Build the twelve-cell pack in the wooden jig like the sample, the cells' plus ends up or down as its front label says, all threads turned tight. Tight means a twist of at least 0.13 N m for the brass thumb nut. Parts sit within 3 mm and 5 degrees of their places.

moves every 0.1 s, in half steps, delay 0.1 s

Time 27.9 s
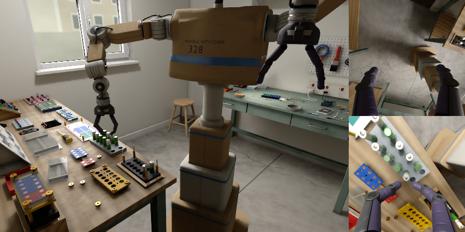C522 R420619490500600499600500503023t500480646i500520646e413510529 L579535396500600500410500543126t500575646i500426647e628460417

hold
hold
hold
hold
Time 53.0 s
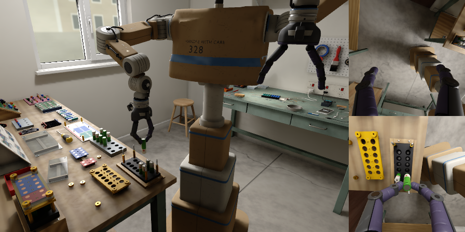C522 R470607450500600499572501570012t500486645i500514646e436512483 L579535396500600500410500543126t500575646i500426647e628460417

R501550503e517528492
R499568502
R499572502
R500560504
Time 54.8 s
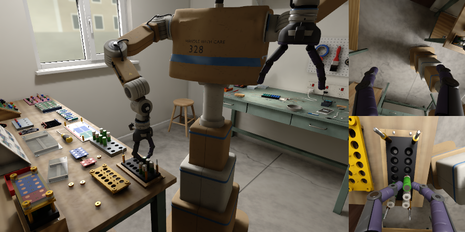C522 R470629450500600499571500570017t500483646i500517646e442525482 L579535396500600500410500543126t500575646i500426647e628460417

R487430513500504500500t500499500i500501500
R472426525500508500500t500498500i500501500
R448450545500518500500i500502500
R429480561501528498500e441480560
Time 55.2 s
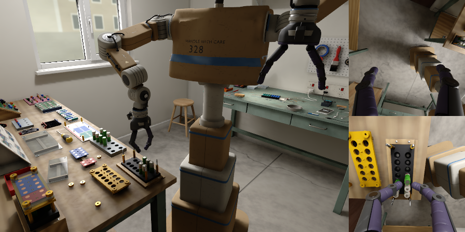C522 R466616452500600499574501567020t500482645i500518646e435517485 L579535396500600500410500543126t500575646i500426647e629460417

R415496572503534499500
R414498574502534501500t500499501
R414498574500532500500
R417498573501532498500
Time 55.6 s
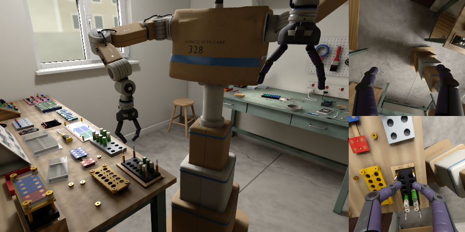C522 R452614464500600500586501551023t500480645i500520646e422513501 L579535396500600500410500543126t500575646i500426647e628460417

R417498573500532500500
R418498571502532501500
R417498573502532501500
R422500569500532500500e489486571
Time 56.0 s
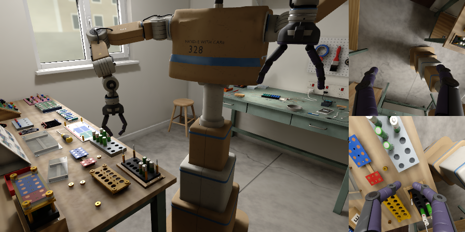C522 R431614482500600500597500526024t500479646i500520646e414511522 L579535396500600500410500543126t500575646i500426647e628460417

R429510561500528500500
R441522548500524500500
R466534531500514500500
R486538515
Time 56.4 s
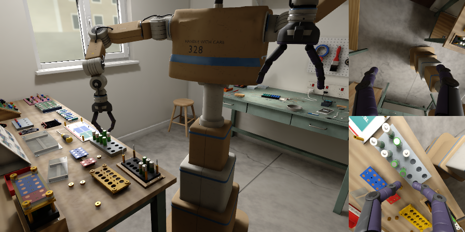C522 R415617495501600500600499505024t500479646i500520646e412510535 L579535396500600500410500543126t500575646i500426647e628460417

R498524503
R502506501501500503500
R504496500
hold
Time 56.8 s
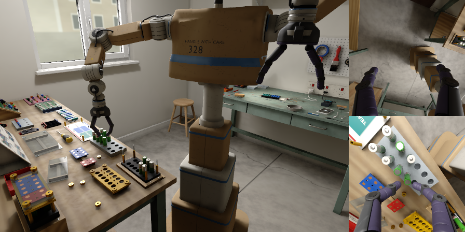C522 R413623496500600500600500503024t500479646i500520646e413513534 L579535396500600500410500543126t500575646i500426647e628460417

R503498502
R502510501
R503522499
R503524499
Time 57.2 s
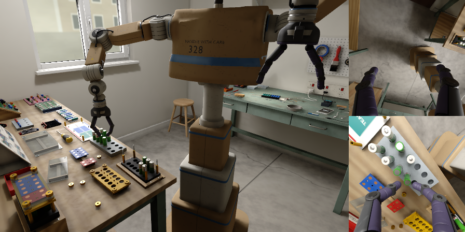C522 R413624497500600500600500503024t500479646i500520646e413513534 L579535396500600500410500543126t500575646i500426647e628460417

R502520501
R503512502
hold
R502498501
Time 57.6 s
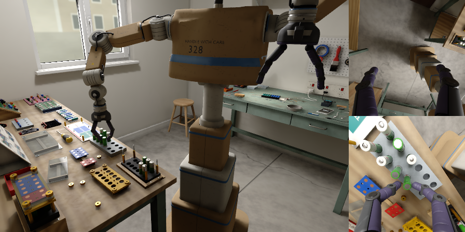C522 R413628496500600500600500503024t500479646i500520646e413516532 L579535396500600500410500543126t500575646i500426647e628460417

R502498501
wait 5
R504496500
hold
hold
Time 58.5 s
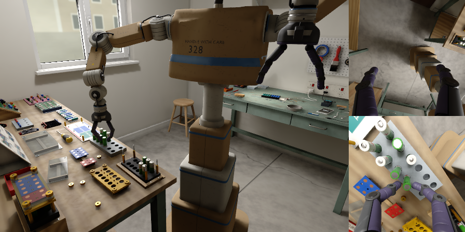C522 R413629496500600500600500503024t500479646i500520646e413516532 L579535396500600500410500543126t500575646i500426647e628460417

hold
Rt500506500i500496501
R502496501500498500500
Rt500506499i500496500
R502496501500502500500t500506500i500494500
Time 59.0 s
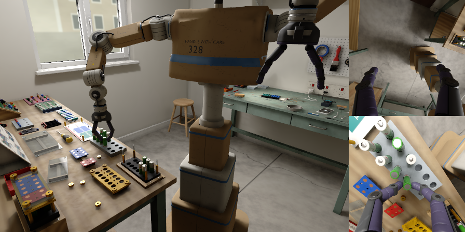C522 R413629496500600500600500504016t500484646i500517647e413516532 L579535396500600500410500543126t500575646i500426647e628460417

Rt500504499i500494498
R503494502t500509496i500485494
R503476502t500515493i500477489
R502452501t500516492i500476488
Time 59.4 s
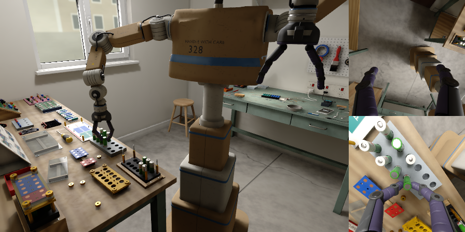C522 R414628496500600500600500503013t500486646i500516647e413516532 L579535396500600500410500543126t500575646i500426647e628460417

R502424501t500517492i500476488
R504406498500498500500i500476489
R514402490500492500500t500516493
R528412475500482500500e496464491
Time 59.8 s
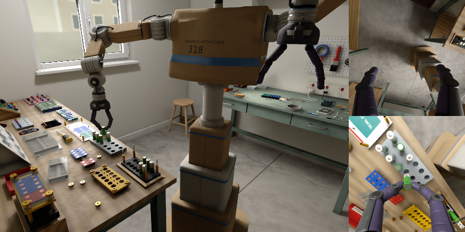C522 R414611496500600500600500504012t500487646i500515646e412509538 L579535396500600500410500543126t500575646i500426647e628460417

R547444451501464498500
R566476433503450499500
R573492425502444501500
R576496425500442500500
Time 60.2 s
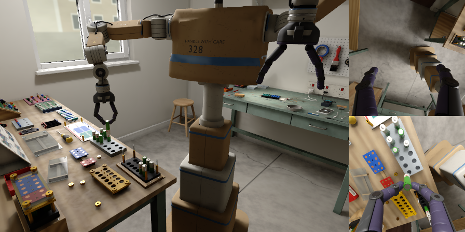C522 R425602484500600500595500532012t500487646i500515646e412504531 L579535396500600500410500543126t500575646i500426647e628460416

R576496425498442499500
R574496426498444499500
R574496426500444500500e538500401
R572496427500444500500e545498405
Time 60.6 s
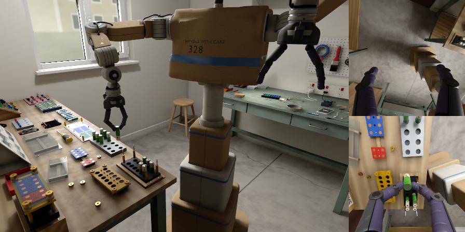C522 R440602468500600500572500569012t500487646i500515646e416506511 L579535396500600500410500543126t500575646i500426647e628460417

R573496425500444500500e553496408
R573498428498444499500e558496416
R569500432498444499500
R562506439498448499500
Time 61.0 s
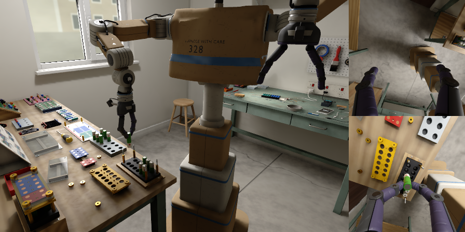C522 R456602452500600500538500593012t500487646i500515646e427505491 L579535395500600500410500543126t500575646i500426647e628460417

R540518459500468500500
R518526483
R507518497
R502506501497500501500
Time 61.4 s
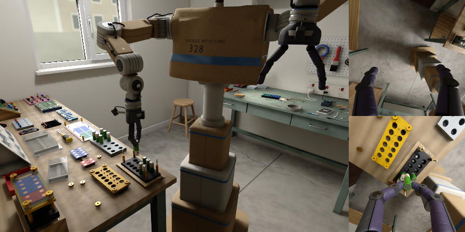C522 R463607444500600501519499598012t500487646i500515646e437507481 L580535395500600500410500543126t500575646i500426647e629460416

hold
hold
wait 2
R498498503
R497498505
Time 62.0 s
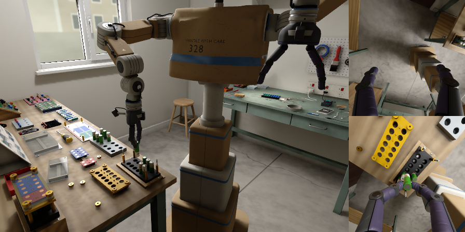C522 R464607443500600500519500598012t500487646i500515646e438508481 L579535396500600500410500543126t500575646i500426647e629460416

hold
hold
hold
R499522502
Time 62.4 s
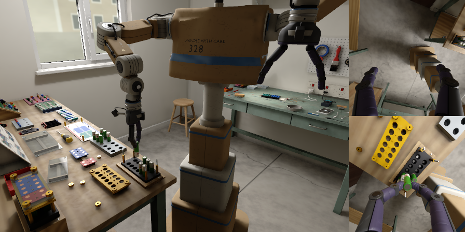C522 R463607444500600500519500598012t500487646i500515646e437508481 L579535396500600500410500543126t500575646i500426647e629460416

R500550500503500499500
R502568501
R501572503
R501558503
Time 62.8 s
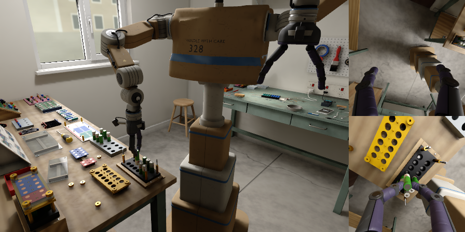C522 R463619443500600502519498598012t500487646i500515646e441514480 L579535396500600500410500543126t500575646i500426647e629460416

R501540503
R501526503
R501520503
R499510502
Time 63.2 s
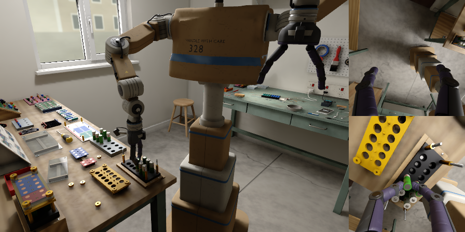C522 R463628443500600502519498598012t500487646i500515646e444522479 L579535396500600500410500543126t500575646i500426647e629460416

hold
R500500504
hold
hold
Rt500512495i500482493
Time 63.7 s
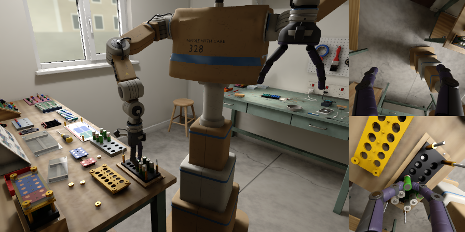C522 R463629443500600501519499598012t500487646i500515646e445523479 L579535396500600500410500543126t500575646i500426647e629460416

R499500502500498500500t500504498i500493498
Rt500499500i500501500
R501496503500502500500t500497500i500503500
R500476504t500496500i500504500
R497454505
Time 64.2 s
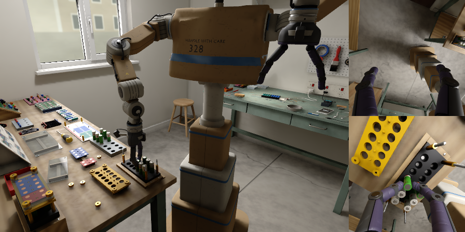C522 R463629443500600502519498598016t500485646i500517647e445523479 L579535396500600500410500543126t500575646i500426647e629460416

R489432514500504500500t500497500i500501500
R475424532500514500500t500498500
R455448552500530500500t500498500
R437478571501546498500
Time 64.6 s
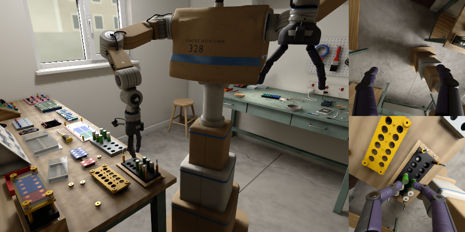C522 R461616446500600501523499597022t500481646i500520647e437515482 L579535395500600500410500543126t500575646i500426647e629460416

R428494578501552498500e438490569
R426498581500552500500e443492575
R427498579500552500500
R430498579500550500500
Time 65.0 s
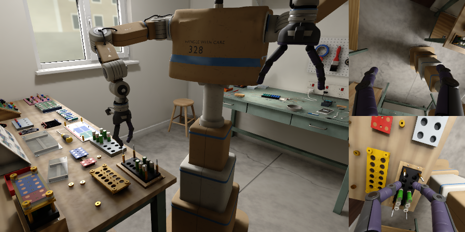C522 R448614459501600501552499585023t500480646i500519647e423512498 L579535396500600500410500543126t500575646i500426647e628460417

R431500577502548501500
R431498577500550500500
R431498577500550500500
R430498579500550500500
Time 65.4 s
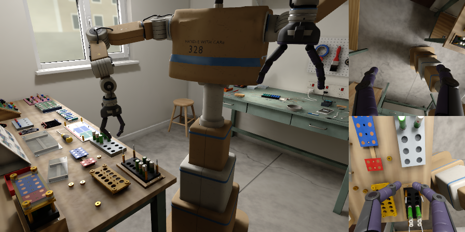C522 R430614478501600500583499556023t500480646i500519647e415511518 L579535396500600500410500543126t500575646i500426647e628460417

R430498579502550501500
R431500577502550501500
R437512567499544502500
R447524559499540502500
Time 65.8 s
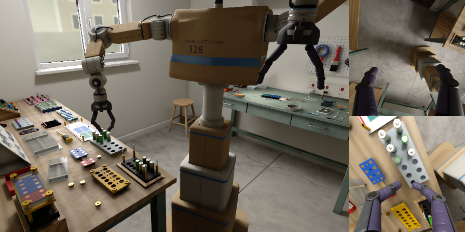C522 R415614494501600500598499522023t500480646i500519647e412510536 L579535396500600500410500543126t500575646i500426647e628460417

R468534536500524500500
R490534515
R500522504
R502506501501500503500
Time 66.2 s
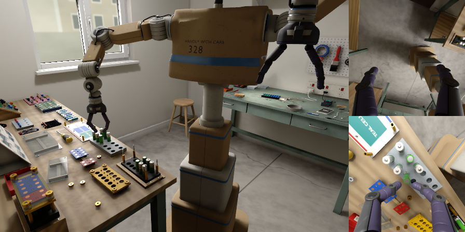C522 R407621503501600500600499503023t500480646i500519647e413512541 L579535396500600500410500543126t500575646i500426647e628460417

hold
hold
hold
hold
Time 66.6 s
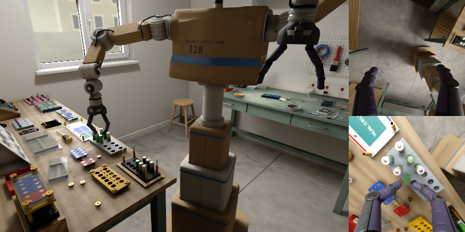C522 R407623503500600500600500503023t500480646i500519647e413513540 L579535396500600500410500543126t500575646i500426647e628460417

R506496499
hold
hold
R503496499
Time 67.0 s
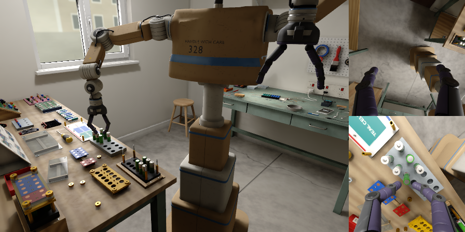C522 R407623502500600500600500503023t500480646i500519647e413513540 L579535396500600500410500543126t500575646i500426647e628460417

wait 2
R502510501e500502488
R502522501e501508479
R502524501
R503520502
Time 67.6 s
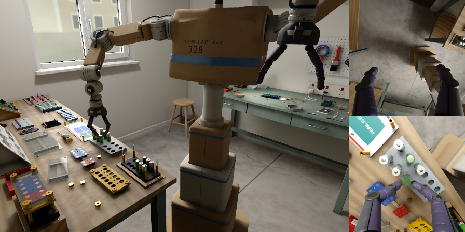C522 R407625502500600500600500503023t500480646i500519647e413513538 L579535396500600500410500543126t500575646i500426647e628460417

R504512500
hold
R503498502
hold
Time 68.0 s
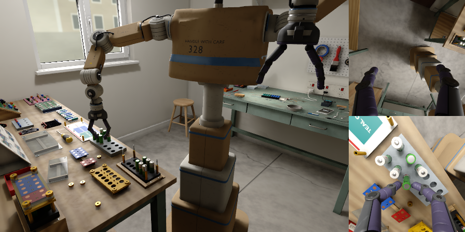C522 R407629502500600500600500503023t500480646i500519647e413515536 L579535396500600500410500543126t500575646i500426647e628460417

hold
hold
R502496501500498500500t500505500i500495500
hold
Ri500495500
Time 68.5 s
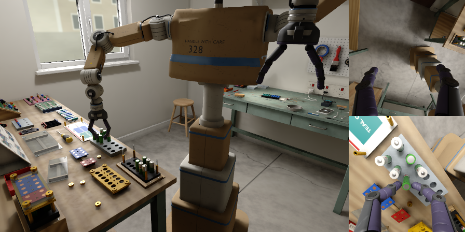C522 R407629502500600500600500503021t500481646i500519647e413515536 L579535396500600500410500543126t500575646i500426647e628460417

R503498499500502500500t500505500i500495500
Rt500505498i500492497
R502492501t500511495i500483492
R503472502t500515493i500476488
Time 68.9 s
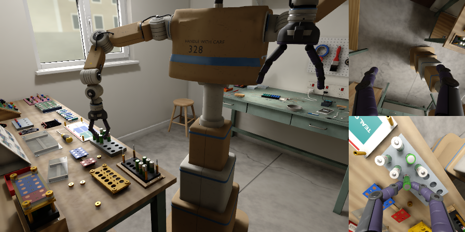C522 R407629502500600500600500503014t500485646i500516647e413515536 L579535396500600500410500543126t500575646i500426647e628460417

R502448501t500515493
R502420501t500516493i500477489
R504400500
R518402490500494500500
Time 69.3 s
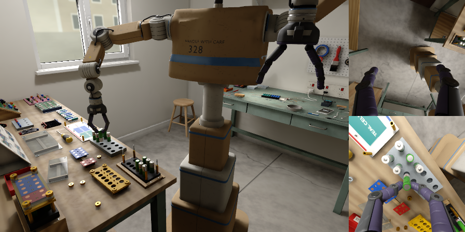C522 R407619502500600500600500503012t500485645i500514646e412510541 L579535396500600500410500543126t500575646i500426647e628460417

R535416475500488500500
R557448453501480498500
R576480439501472498500
R587494429500468500500e498500409
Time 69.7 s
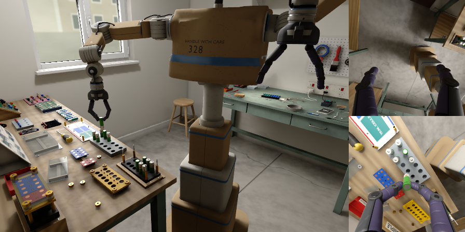C522 R414602497500600499599500511012t500486645i500514646e412505543 L579535396500600500410500543126t500575646i500426647e628460417

R587496432500470500500e504500403
R586496434500470500500
R588496435501468498500
R586496434500468500500
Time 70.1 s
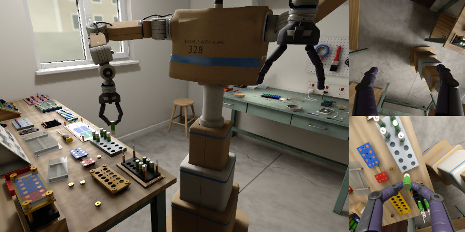C522 R432602481500600500594500534012t500486645i500514646e413506524 L579535396500600500410500543126t500575646i500426647e628460417

R587496429498470499500
R585498433500470500500
R584498434500470500500
R580500439498470499500
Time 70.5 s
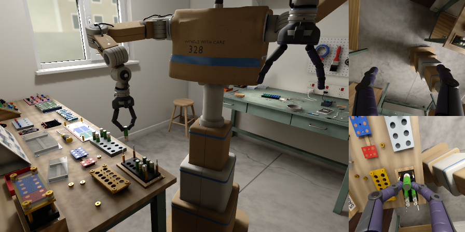C522 R450602467500600500584500555012t500486645i500514646e420508503 L579535396500600500410500543126t500575646i500426647e628460417

R569504446498472499500e551500430
R546516465498482499500e539506453
R522526483e525518475
R507520497
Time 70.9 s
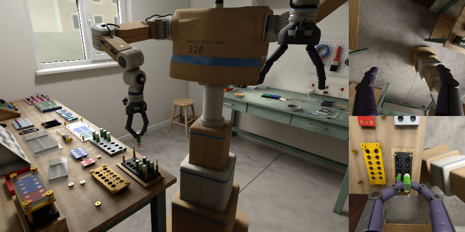C522 R465604455500600500572500570012t500486645i500514646e431509488 L579535395500600500410500543126t500575646i500426647e628460417

R502506501
R501500503
hold
hold
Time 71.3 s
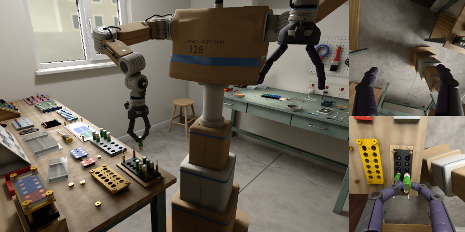C522 R466607454500600499572500570012t500486645i500514646e432511487 L579535396500600500410500543126t500575646i500426647e629460417

hold
hold
R497498505
hold
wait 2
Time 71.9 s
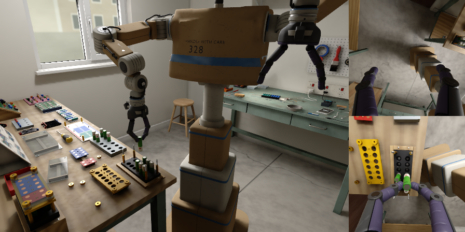C522 R465607454500600499572500570012t500486645i500514646e432511487 L579535396500600500410500543126t500575646i500426647e628460417

R501514503
R501534503502500501500
R501554503
R502564501
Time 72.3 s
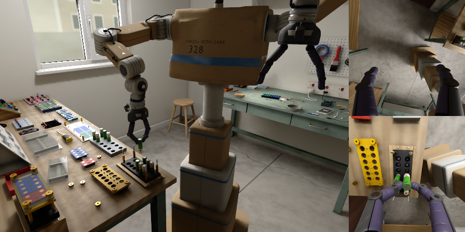C522 R465611454500600500572500570012t500486645i500514646e433514487 L579535396500600500410500543126t500575646i500426647e628460417

R501558503
R500546504
R501532503
R502522501
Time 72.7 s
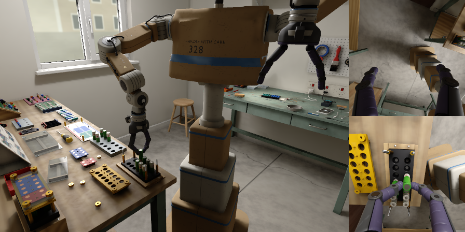C522 R465624454500600501572499570012t500486645i500514646e436522486 L579535396500600500410500543126t500575646i500426647e628460417

R501518503
R501514503
R501508503
R501502503
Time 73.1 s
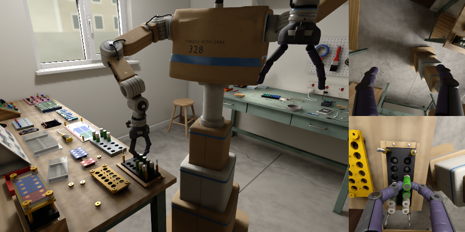C522 R466629454500600500572500570012t500486645i500514646e438525486 L579535396500600500410500543126t500575646i500426647e628460417

hold
hold
hold
R499500502500498500500t500508497i500488496
Rt500499500i500499500
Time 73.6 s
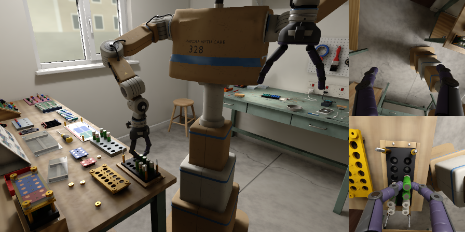C522 R466629454500600500572500570012t500486645i500514646e438525486 L579535396500600500410500543126t500575646i500426647e628460417

Rt500498500i500502500
R501496503500502500500t500496500i500504500
R501476503
R497450505
